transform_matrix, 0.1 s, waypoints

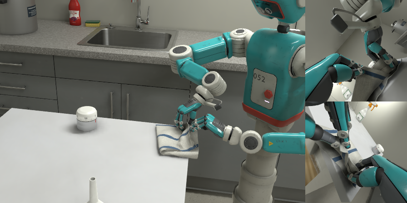R 371 -55 937, 17 8 -98, 93 -36 13, 5, tips 10 23 82, 14 37 83, 3 38 82, -8 34 80, -18 36 72. L 386 -2 974, 45 -75 -48, -25 41 -88, 0, tips 13 -27 83, 16 -34 83, 3 -27 83, -8 -29 81, -18 -30 72. Camera 996 592 1452, -55 -71 -43, -80 60 4
right matrix: 0.338 0.925 0.172 0.371 0.931 -0.355 0.080 -0.055 0.135 0.133 -0.982 0.937; gripper: 0.005; thumb: 0.010 0.023 0.082; index: 0.014 0.037 0.083; middle: 0.003 0.038 0.082; ring: -0.008 0.034 0.080; little: -0.018 0.036 0.072
left matrix: -0.858 -0.247 0.451 0.386 -0.514 0.415 -0.751 -0.002 -0.001 -0.876 -0.483 0.974; gripper: 0.000; thumb: 0.013 -0.027 0.083; index: 0.016 -0.034 0.083; middle: 0.003 -0.027 0.083; ring: -0.008 -0.029 0.081; little: -0.018 -0.030 0.072

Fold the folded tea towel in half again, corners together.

right matrix: 0.338 0.925 0.172 0.371 0.932 -0.355 0.080 -0.056 0.135 0.133 -0.982 0.938; gripper: 0.000; thumb: 0.010 0.028 0.082; index: 0.014 0.032 0.082; middle: 0.003 0.034 0.083; ring: -0.008 0.029 0.080; little: -0.018 0.031 0.072
left matrix: -0.852 -0.260 0.455 0.386 -0.524 0.412 -0.745 -0.001 0.006 -0.873 -0.487 0.974; thumb: 0.012 -0.046 0.076; index: 0.013 -0.023 0.078; middle: 0.003 -0.025 0.081; little: -0.018 -0.032 0.072
